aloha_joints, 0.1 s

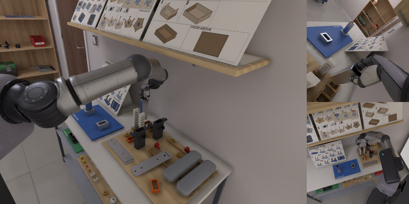R joints 117 50 25 61 -8 -50 -80, 574 -343 192, 1 2 -100, 66 75 2, 15, tips 13 25 104, 20 52 105, 6 52 105, -8 34 49. Torso joints 820. Base. Camera -299 -484 655, 88 9 -47, 13 -99 5
[2.048, 0.868, 0.440, 1.065, -0.142, -0.875, -1.399, 0.18, 0.013, 0.025, 0.104, 0.020, 0.052, 0.105, 0.006, 0.052, 0.105, -0.008, 0.034, 0.049, 0.820, 0.000, 0.000, 0.000]

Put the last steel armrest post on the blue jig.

[2.152, 0.902, 0.449, 1.366, -0.122, -0.689, -1.330, 0.00, 0.015, 0.045, 0.097, 0.019, 0.042, 0.101, 0.005, 0.040, 0.100, -0.008, 0.035, 0.048, 0.820, 0.000, 0.000, 0.000]
